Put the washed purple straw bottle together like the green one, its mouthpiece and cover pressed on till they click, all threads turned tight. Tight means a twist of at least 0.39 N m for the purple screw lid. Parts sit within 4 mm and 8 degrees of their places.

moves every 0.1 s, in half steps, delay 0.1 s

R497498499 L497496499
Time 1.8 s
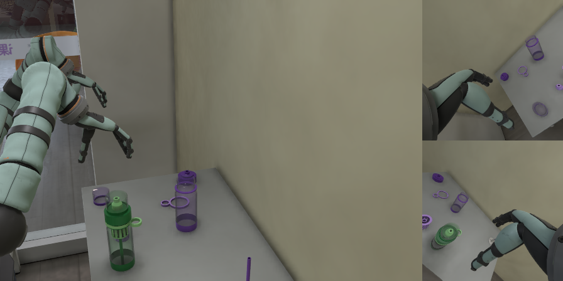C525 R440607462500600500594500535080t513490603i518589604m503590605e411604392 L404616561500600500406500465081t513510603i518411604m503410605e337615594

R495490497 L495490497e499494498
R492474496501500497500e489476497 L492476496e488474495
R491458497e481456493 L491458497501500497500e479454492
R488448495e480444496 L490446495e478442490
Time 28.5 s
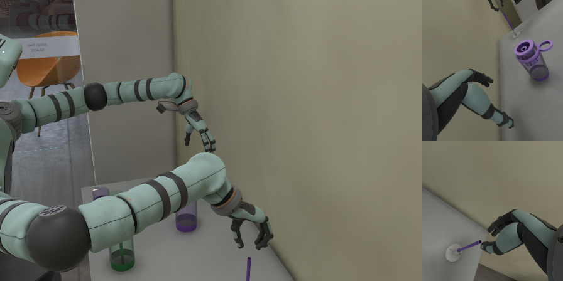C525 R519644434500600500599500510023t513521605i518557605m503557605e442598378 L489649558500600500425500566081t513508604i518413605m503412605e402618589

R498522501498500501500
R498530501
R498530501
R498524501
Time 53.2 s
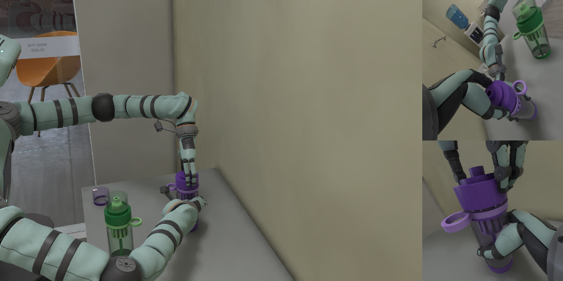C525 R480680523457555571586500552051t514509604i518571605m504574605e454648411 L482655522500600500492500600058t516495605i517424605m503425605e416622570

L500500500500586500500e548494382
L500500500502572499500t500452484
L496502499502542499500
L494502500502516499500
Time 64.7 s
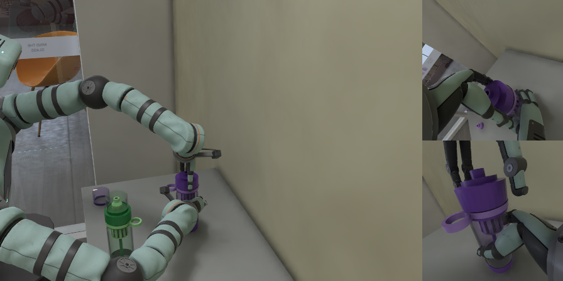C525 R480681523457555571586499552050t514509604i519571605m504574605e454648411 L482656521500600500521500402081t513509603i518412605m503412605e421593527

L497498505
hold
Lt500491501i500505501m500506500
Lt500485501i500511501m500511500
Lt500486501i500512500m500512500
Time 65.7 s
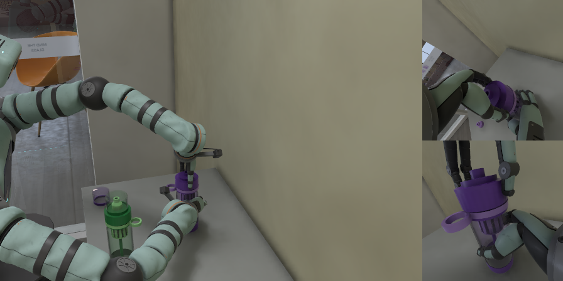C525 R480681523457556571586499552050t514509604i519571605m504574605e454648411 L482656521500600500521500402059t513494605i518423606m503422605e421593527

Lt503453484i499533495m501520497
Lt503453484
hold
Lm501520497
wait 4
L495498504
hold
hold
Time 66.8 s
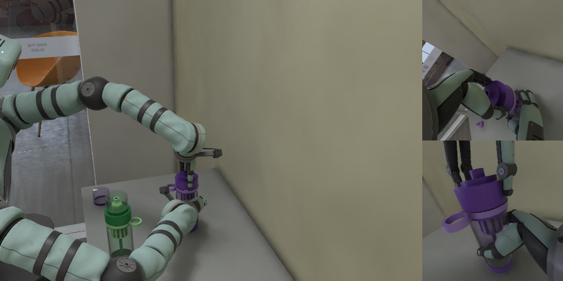C525 R480680523457556571586499552050t514509604i519571605m504574605e454648411 L482656521500600500521500402059t514494605i518423606m503423605e421593527

hold
L496498501500528500500
L496498501500556500500
L495498504500574500500e489466563
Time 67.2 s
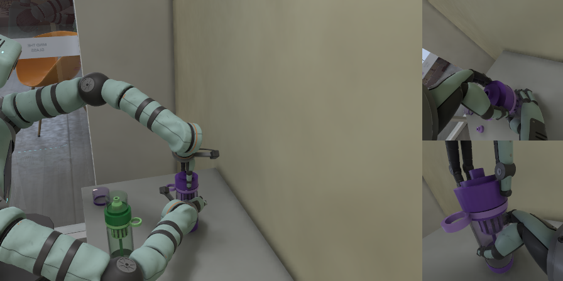C525 R480681523457556571586499552050t514509604i519571605m504574605e454648411 L482656521500600500501500400059t514494605i518423606m503423605e419589531

L495498504500588500500
L497498503500592500500
L499500503500594500500
L497500503500594500500
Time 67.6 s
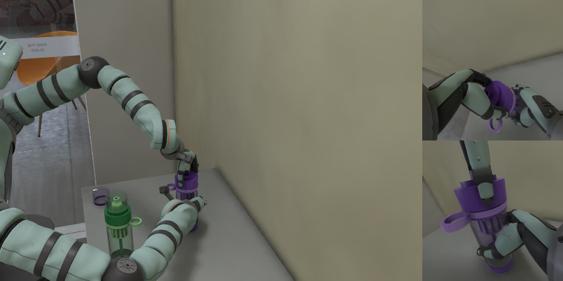C525 R480681523457556571586499552050t514509604i519571605m503574605e454649411 L482656521500600500438500421059t514495605i518424606m503423605e416584549

L497498503500594500500
L497500505500592500500t501452484
L497500505498592501500
L497498505498594501500
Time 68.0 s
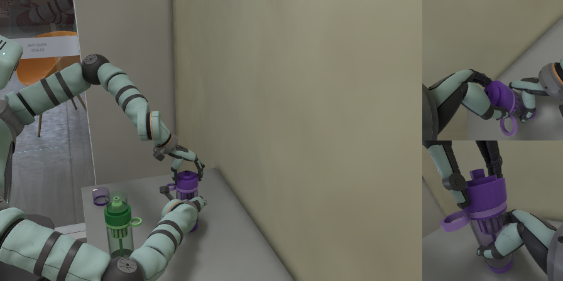C525 R480681523457556571586500552050t515509604i519571605m503574605e454649411 L481656521499600500402499479059t513494605i518424606m503423605e410590569

L499500504499592498500
L499500504499582498500
L499498504498570501500
Rt501549480m501481496 L501498504498558501500
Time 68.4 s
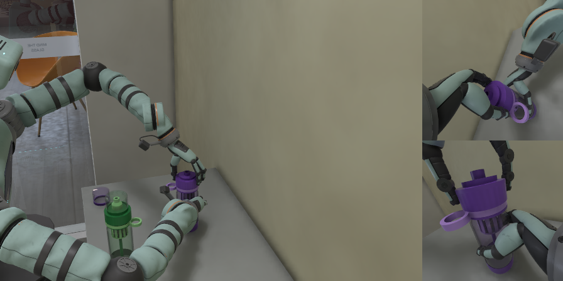C525 R480681523457556571586500552050t515509604i519571605m503574605e454649411 L481656521500600500408499539059t513494605i518424606m503423605e407600580

L501498504500550500500
L501498502500540500500
L501500502500530500500
L501498502500526500500
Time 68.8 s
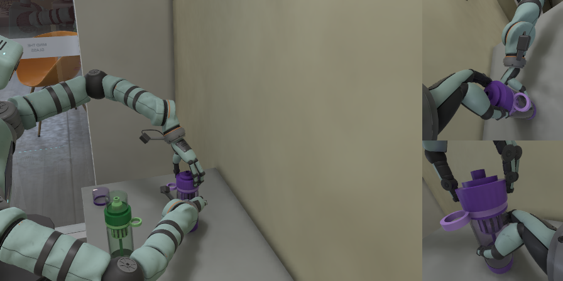C525 R480680523457556571586500552050t515509604i519571605m504574605e454649411 L481656522500600500424500565059t513494605i518424606m503423605e407606582

L501498502500526500500
L501498502500526500500
L501498502500528500500
L501500502500528500500e509516489
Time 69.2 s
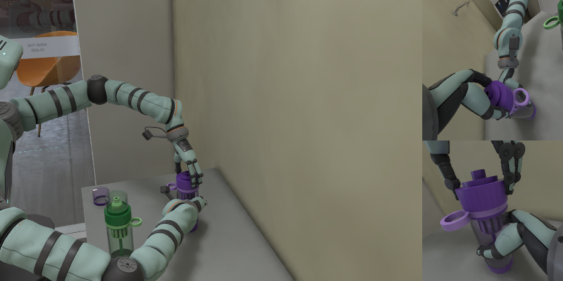C525 R480680523457556571586500552050t515509604i519571605m504574605e454649411 L481656522500600500438500579059t514494605i518424606m503423605e408611582

L501498502500526500500
L501498502500526500500
L500500500500526500500
L500500500500522500500t497452484
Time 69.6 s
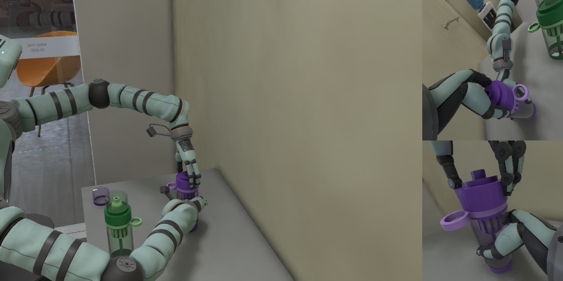C525 R480681523458556571586500551050t515509604i518571605m504574605e454648411 L482656522500600500453500589058t518495605i517424606m502424605e410613580

R498498501500500500500 L498498501500494500500
L498498501500488500500t494452484m503518497
hold
hold
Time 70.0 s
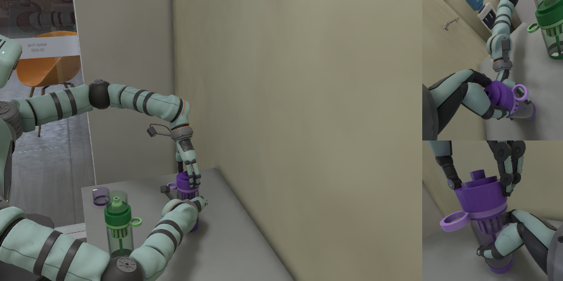C525 R480680523458555572586500550050t514509604i518571605m504574605e454649411 L482656522500600500451500587059t515494605i517424606m503423605e409613580

Rt500549479
L497498499500506500500
L498498501500516500500
L498498501500522500500t496452484
L498498501500516500500
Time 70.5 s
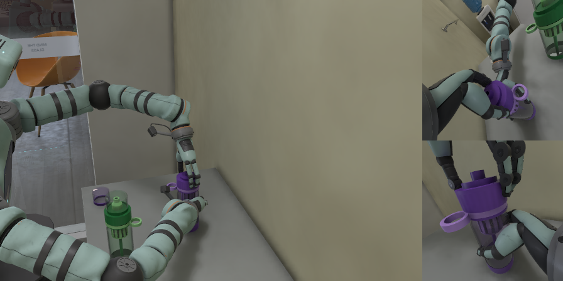C525 R481680523458555572587500550050t514509604i518571605m504574605e454649411 L482656522500600499456500590059t516494605i517424606m503423605e410614579

L497498499
R493498498 Lt494452484i501532495
hold
hold
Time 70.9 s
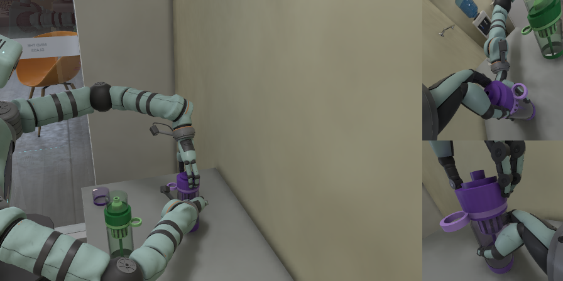C525 R481680523459555572587500549050t514509604i518571605m504574605e454649411 L482656522500600499459501591059t516494605i517424606m502423605e410615579

hold
L497498499
Lt493452483m503519497
hold
L497498499
hold
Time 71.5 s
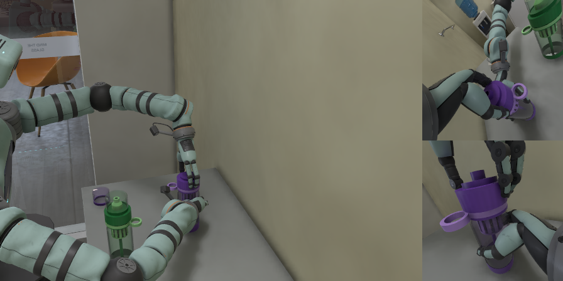C525 R481680523459555573587500549050t514509604i518571605m504574604e454649411 L482656522500600499459500591059t515494605i517424606m503423605e410614579

Rt501548481i499470493m501482496 Lt495453485i500531496m502519497
Rt498525495i500485499m501491499 Lt495477497i501515500m502509499
Rt500499500i500500501m500500501 Lt500501500i500499500m500500501
Ri500501500m500501500 L497498499500506500500m500499500
Rt500499500i500501500m500501500 Lt499501500i500499500m500498500
Rt499500500i500501500m500502500 Lt498501500i500499501m500498500
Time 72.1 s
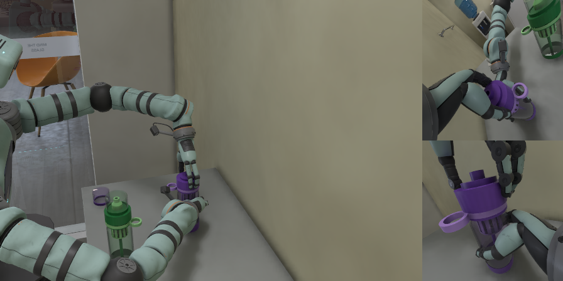C525 R481681523458555572586500550055t515506604i518573605m504576605e454649411 L482657522500600499460500592063t516497604i517421605m502422605e411615578

Rt500498500i500502500m500503500 Lt499502499i500497500m500497500
R494496502498500501500t499490499i499508500m500508500 L496496499500502500500t498508499i500492499m500492500
Rt499486499i499514499m500512500 Lt498512499i500491499m501490500
R496496499t499485499i499514498 L497494499t498511499
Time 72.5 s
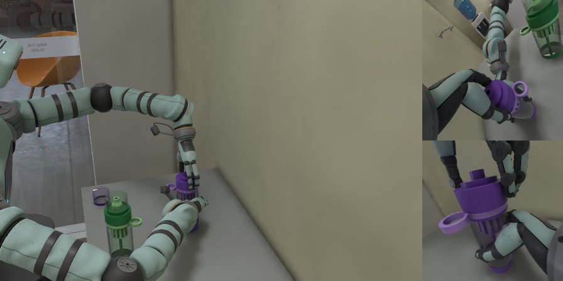C525 R480681523458556571586501551067t514500604i518579605m504582605e454648411 L482656522500600499461500592075t515503604i517415605m502416606e411615578

Rt499491499 L497490499t499505499
R499496496i500502500m500502500 L498470501
R500496494 L496444501i501499500
R510496478 L475442502t500499501m500501500
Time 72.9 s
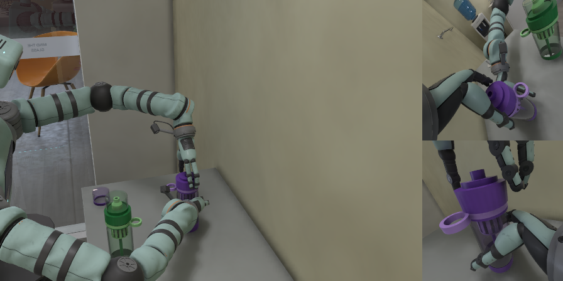C525 R481681523458556571586501551080t513489603i518591604m504589605e454648410 L482652522500600499462500592081t513510603i517412605m503410606e411612578

R523494455t500501500 L443460506499496498500
R531492440 L417484510497492499500e448480559
R534492435 L401504511497492499500i500501500
R528482438494498496500 L394522511497492499500
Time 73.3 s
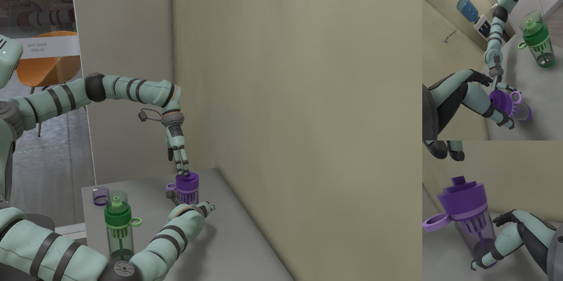C525 R487680513458556571586501551080t513490603i518589604m504590605e453646402 L469646523501600499458502591081t513509604i518411604m503411606e399607590

R520468445488492489500 L394534511496490501500
R507456451482488483500 L401546511496490501500
R494452456476486478500 L406556509496492501500
R480450458476484476500 L412566507496492501500
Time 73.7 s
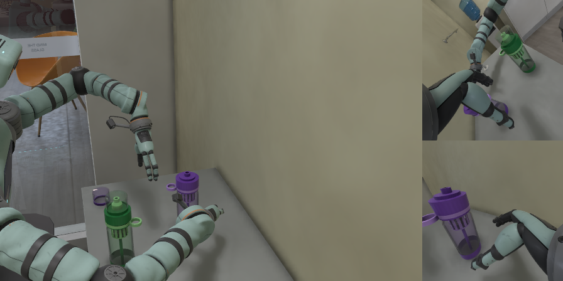C525 R490674500460567562583498556080t513490603i518589604m504590605e453636395 L447655525503600497452504587081t513509604i518413604m503411606e384609601

R472450459476484476500 L419574509496490499500
R466454459476486476500 L428576506497492499500
R462456460476486476500 L439578505497492499500
R460458460474484477500 L453572503498492501500
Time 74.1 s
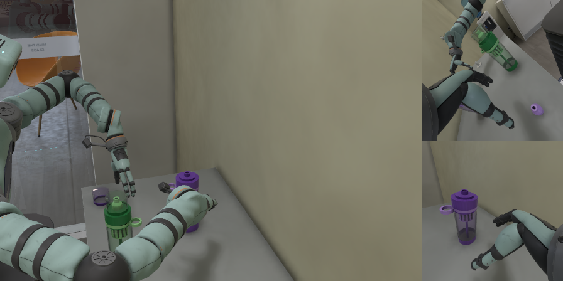C525 R485664491468584545576494565080t513490603i518589604m504590605e451623387 L431671527504600495446507584081t513509604i518413604m503411606e373616606

R459460463474484477500 L465558503498494501500
R457460464476484476500 L477536501e492516502
R452462463476484476500
R450464463474484477500
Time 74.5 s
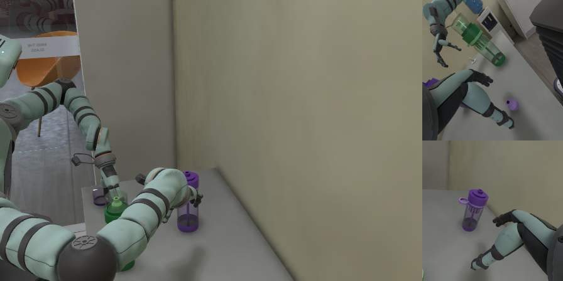C525 R477656482481595525566494575080t513490603i518589604m504590605e447611381 L425682527504600493443508582081t513509604i518413604m503411606e370620607

R449466466474484477500
R452468469476486478500
R455472472479488481500
R469480481486490488500
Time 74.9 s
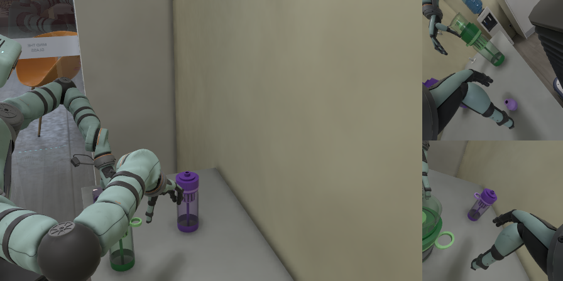C525 R467650473497600506557497582080t513490603i518589604m504590605e443603378 L425682527504600493443508582081t513509604i518413604m503411606e370620607

R486490490
hold
R498498501498500501500
hold
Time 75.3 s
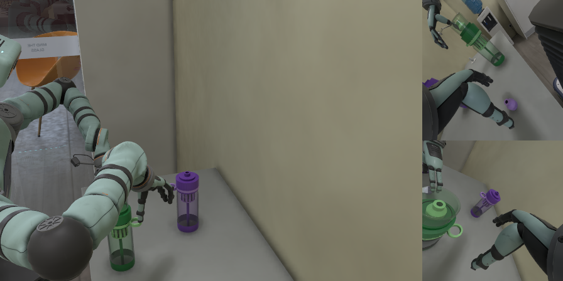C525 R464648471500600501555499584080t513490603i518589604m504590605e443602378 L425682527504600493443508582081t513509604i518413604m503411606e370620607

hold
hold
L497498499
hold
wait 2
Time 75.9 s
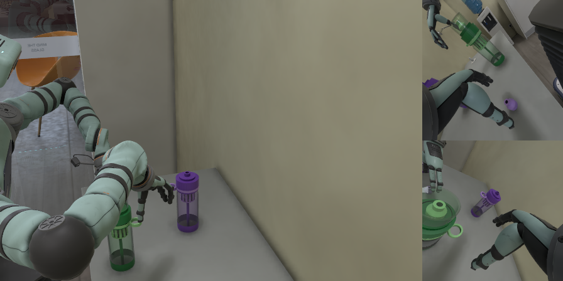C525 R464648471500600500555500584080t513490603i518589604m504590605e443602378 L425682527504600493443508582081t513509604i518413604m503411606e370620607

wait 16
L497500499t500498501
L500512500t500491501i500509501m500505500
L500524500t500486501i500515501m500511500
L500530500t500489500i500513500m500511499
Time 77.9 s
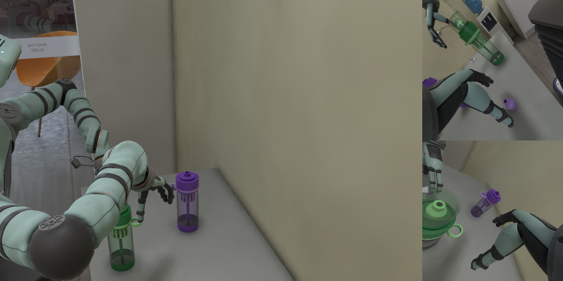C525 R464648471500600500555500584080t513490603i518589604m504590605e443602378 L425685527504600493443508582071t513502605i518421606m503416606e371622607

L498532501t500493500i500511500m500511500
L497526499i500511500m500512500
L497518499t499498498i500505500m500512500
L500510500t499493499i500505500m500505500
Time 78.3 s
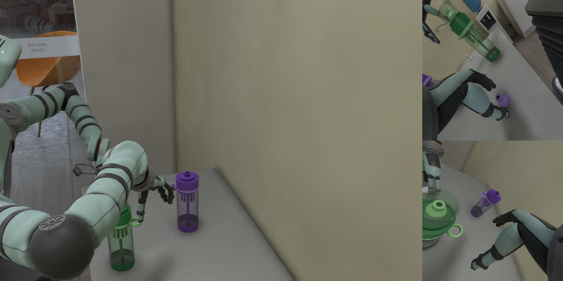C525 R464648471500600500555500584080t513490603i518589604m504590605e443602378 L425692527504600493443508582049t513494605i518434605m503431605e371626607

L498506501t500490500m500505500
L497502499t501491499i500509499m500504499
Lt500499500i500501500m500502500
Lt500498500i500501500m500501500
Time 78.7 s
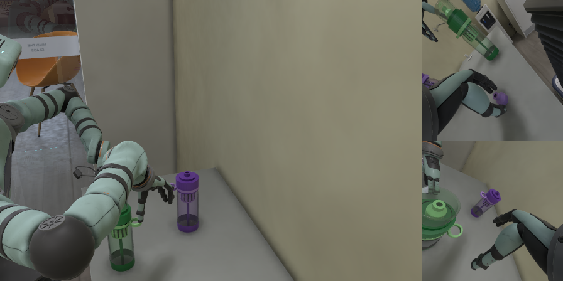C525 R464648471500600500555500584080t513490603i518589604m504590605e443602378 L425693527504600493443508582036t513486604i518439605m503436605e371627607

Li500497500
Lt500499500i500498500
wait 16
Lt500494500i500506500m500506500
Lt500488500i500511500m500511500
Lt500488500i500512500m500512500
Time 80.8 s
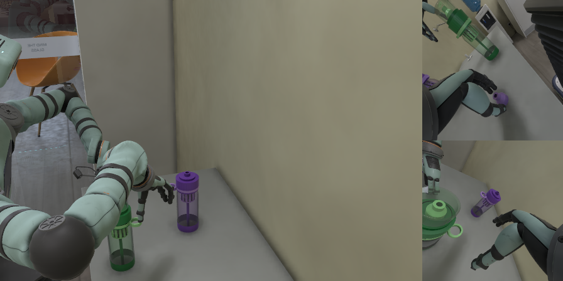C525 R464648471500600500555500584080t513490603i518589604m504590605e443602378 L425693527504600493443508582029t513482605i518440605m503440605e371627607

Lt500491500i500506500
Lt500496499i500503499m500501499
Lt501492497i499506498m500502499
Lt501488496i499510497m500504499
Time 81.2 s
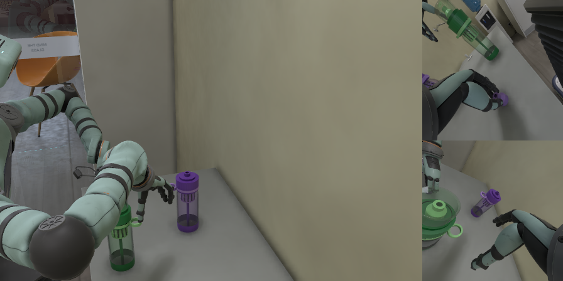C525 R464648471500600500555500584080t513490603i518589604m504590605e443602378 L425693527504600493443508582011t513472604i518449605m503449605e371627607

Lm500504499
hold
Lt502489497i500510497m500503499
hold
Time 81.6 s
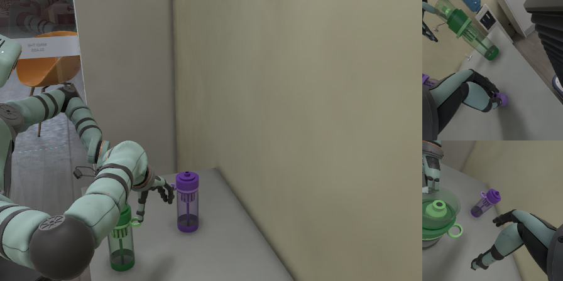C525 R464648471500600500555500584080t513490603i518589604m504590605e443602378 L425693527504600493443508582008t512471604i518450605m503451604e371627607

hold
hold
hold
hold
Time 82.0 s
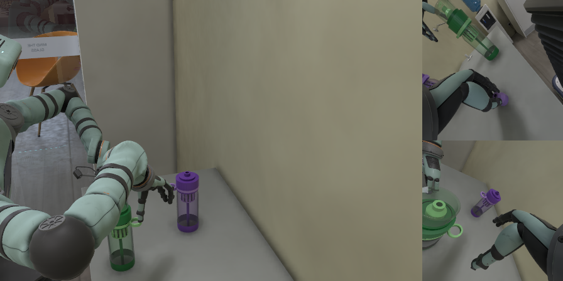C525 R464648471500600500555500584080t513490603i518589604m504590605e443602378 L425693527504600493443508582007t512471604i519450605m503452604e371627607

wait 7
Lt503489496
hold
hold
hold
hold
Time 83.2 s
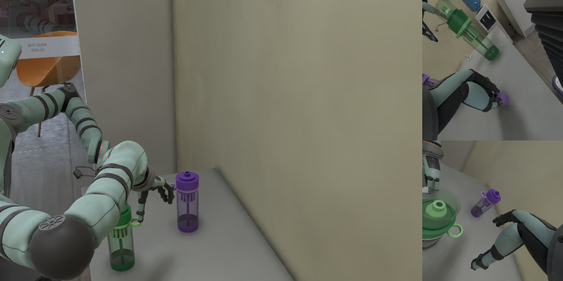C525 R464648471500600500555500584080t513490603i518589604m504590605e443602378 L425693527504600493443508582007t513470604i519450605m503452604e371627607

hold
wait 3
L508468498
L520436498
L536418495t503489496i498510496
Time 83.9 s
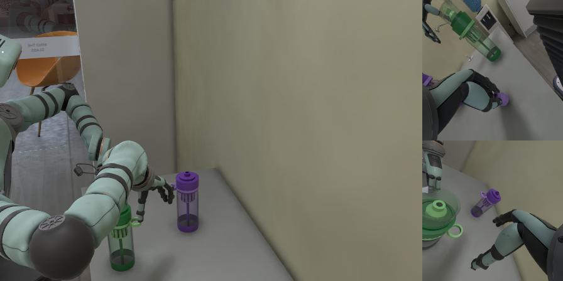C525 R464648472500600500555500584080t513490603i518589604m504590605e443602378 L427686527504600493443508582007t513470604i519450605m503452604e373623607

L550412492
L558410492
L561412493
L565414492
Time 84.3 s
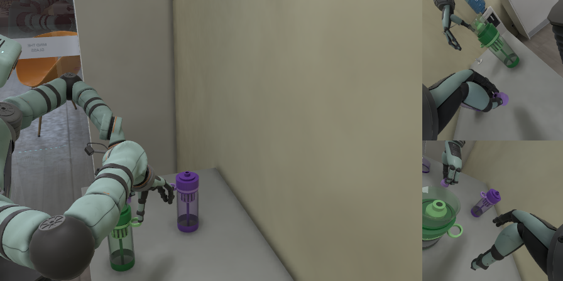C525 R464648471500600500555500584080t513490603i518589604m504590605e443602378 L440667526504600494443508582007t513471604i517450605m503453604e380613604

L567416493
L569420492
L573424491
L579430489
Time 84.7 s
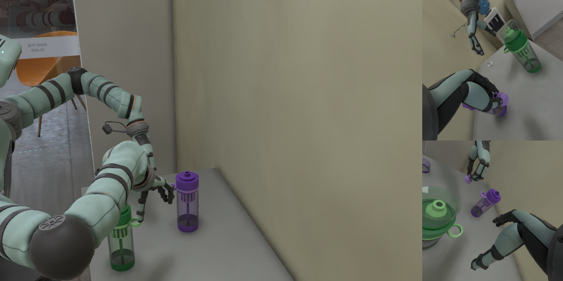C525 R464648471500600500555500584080t513490603i518589604m504590605e443602378 L456650525504600493443508582007t514471604i517450605m503453604e389607598

L583436490
L585452491
L584468492
L567490493
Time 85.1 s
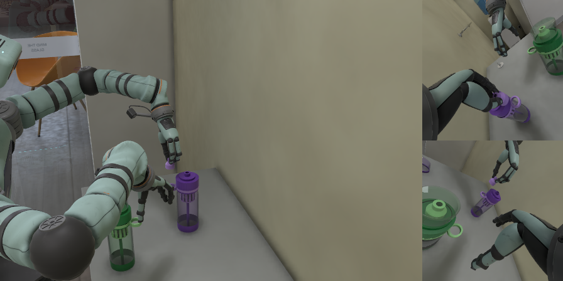C525 R464648471500600500555500584080t513490603i518589604m504590605e443602378 L475639523503600493443508582007t514471604i517450605m503453604e402605587

L547506495
L527508498
L511502501t501489496
hold
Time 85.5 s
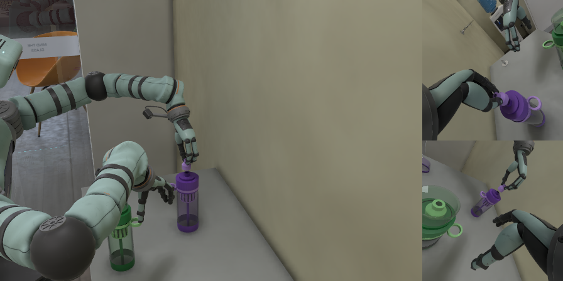C525 R464648471500600500555500584080t513490603i518589604m504590605e443602378 L482641522504600493443508582007t513471604i517450605m503453604e407607582

hold
hold
hold
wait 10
Lt501489497
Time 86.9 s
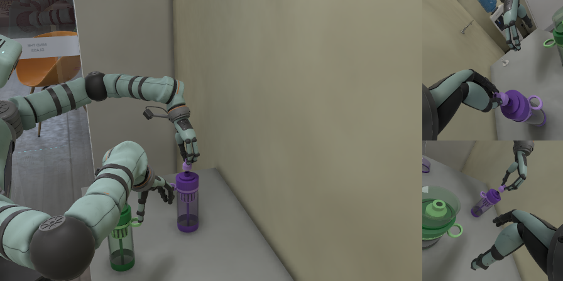C525 R464648471500600500555500584080t513490603i518589604m504590605e443602378 L482641522504600493443508582007t513471604i517450605m503453604e407607582

hold
hold
hold
hold
